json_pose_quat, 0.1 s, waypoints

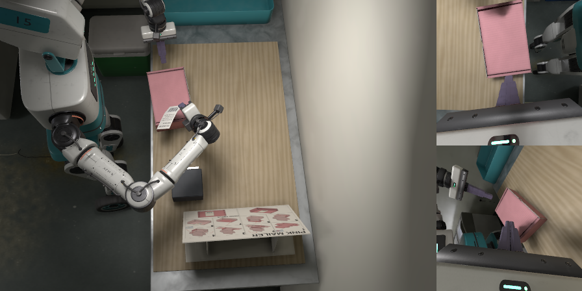R 439 -118 202, -24 73 -65, 37 -55 -75, 0. L 401 135 150, 0 -24 -97, -100 0 0, 0. Base. Camera 380 -797 1616, 11 33 -94, 98 -20 4
{"right": {"position": [0.439, -0.118, 0.202], "rotation": [0.420, -0.880, -0.221, 0.028], "gripper": 0.000}, "left": {"position": [0.401, 0.135, 0.150], "rotation": [0.086, 0.703, -0.701, 0.086], "gripper": 0.000}, "base": [0.000, 0.000, 0.000]}

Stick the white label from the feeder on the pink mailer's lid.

{"right": {"position": [0.451, -0.011, 0.190], "rotation": [0.500, -0.864, -0.003, -0.059]}, "left": {"position": [0.401, 0.135, 0.149], "rotation": [0.089, 0.702, -0.701, 0.085]}}
